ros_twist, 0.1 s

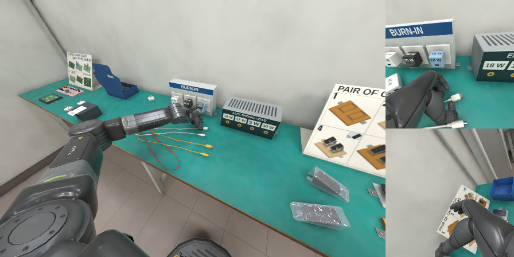R 538 -289 431, 86 45 -24, 41 -89 -18, 96, tips 15 -12 123, 21 106 124, 4 106 125, -13 107 122, -28 104 102. L 617 269 25, 21 -45 -87, -91 -41 0, 17, tips 17 -24 106, 17 -68 108, 6 -44 74, -10 -40 66, -21 -39 60. Base. Head 28 37. Camera 130 41 505, 63 38 -68, 47 -88 -6

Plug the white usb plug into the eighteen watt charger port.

right_twist: {linear: {x: 0.000, y: 0.000, z: 0.000}, angular: {x: 0.00, y: 0.00, z: 0.00}}
right_gripper: {position: 0.096}
right_thumb: {thumb_x: 0.000, thumb_y: 0.000, thumb_z: 0.000}
right_index: {index_x: 0.000, index_y: 0.000, index_z: 0.000}
right_middle: {middle_x: 0.000, middle_y: 0.000, middle_z: 0.000}
right_ring: {ring_x: 0.000, ring_y: 0.000, ring_z: 0.000}
right_little: {little_x: 0.000, little_y: 0.000, little_z: 0.000}
left_twist: {linear: {x: 0.003, y: -0.028, z: -0.039}, angular: {x: 0.19, y: 0.17, z: 0.02}}
left_gripper: {position: 0.013}
left_thumb: {thumb_x: -0.001, thumb_y: 0.024, thumb_z: 0.007}
left_index: {index_x: -0.010, index_y: -0.039, index_z: 0.010}
left_middle: {middle_x: 0.000, middle_y: 0.010, middle_z: 0.020}
left_ring: {ring_x: 0.000, ring_y: 0.000, ring_z: 0.000}
left_little: {little_x: 0.000, little_y: 0.010, little_z: 0.010}
cmd_vel: {linear: {x: 0.000, y: 0.000}, angular: {z: 0.00}}
head: {pan: 0.00, tilt: 0.00}
